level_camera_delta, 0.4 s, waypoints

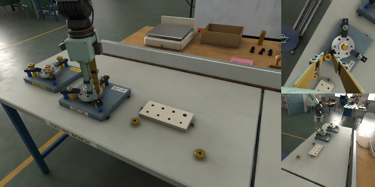R -217 458 675, 0 100 0, 11 0 99, 41. Base. Camera 579, -3 58 81, 100 5 0

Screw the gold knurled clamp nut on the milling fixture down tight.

R500500500500423500500 B500500500
